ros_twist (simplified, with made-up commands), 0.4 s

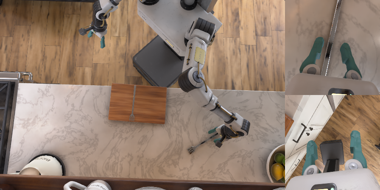R 444 -156 155, 41 4 -91, 10 -99 0, 72. L 328 597 31, 40 -10 -91, -23 -97 0, 36. Camera 601 336 1243, -12 -12 -99, -73 68 1

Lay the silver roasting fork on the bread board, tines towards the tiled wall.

right_twist: {linear: {x: 0.000, y: 0.000, z: 0.000}, angular: {x: 0.00, y: 0.00, z: 0.00}}
right_gripper: {position: 0.072}
left_twist: {linear: {x: 0.007, y: 0.012, z: -0.018}, angular: {x: 0.00, y: 0.00, z: 0.00}}
left_gripper: {position: 0.036}
